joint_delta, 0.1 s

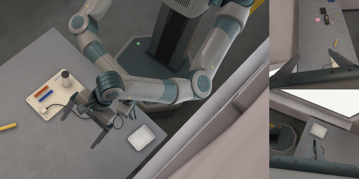R joints 68 1 -72 80 -110 90 -22, 597 150 143, -3 22 -98, 100 9 -1, 7. L joints 91 10 -58 59 60 -94 37, 849 68 429, 43 -12 -90, -9 -99 9, 128. Torso joints 776. Camera 1103 313 1636, -38 -14 -92, -58 81 11

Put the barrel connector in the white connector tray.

R496416472373477456452493
